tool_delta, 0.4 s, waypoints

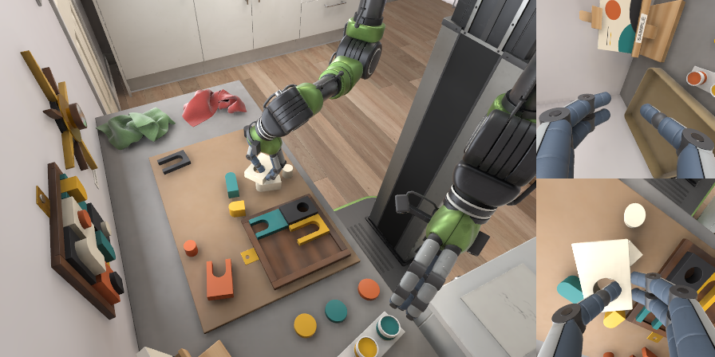R -13 665 603, 3 100 -1, 87 -3 -49, 8, tips 0 -13 145, 12 13 146, -12 12 147. L 184 459 174, -56 51 -66, 33 86 38, 36, tips 0 27 145, 12 -26 147, -12 -26 147. Base. Camera 1542, -1 76 65, 100 1 0

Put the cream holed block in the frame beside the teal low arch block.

R362603515500498561492t500510496i500493498m500492497 L499500500500500500501t500500500i500500500m500500500 B500500500
